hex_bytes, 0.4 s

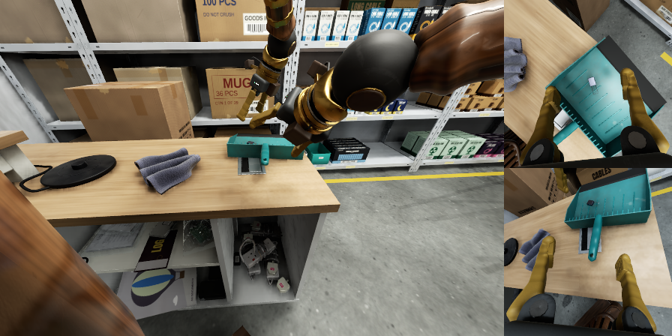R 53 140 349, -33 61 72, 82 56 -11, 100. L -4 146 583, -39 89 24, 54 1 84, 100. Camera 271, -1 54 84, 100 1 0

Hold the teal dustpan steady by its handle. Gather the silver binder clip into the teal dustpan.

80E7FB7E58008008000237F78067FF800800800014
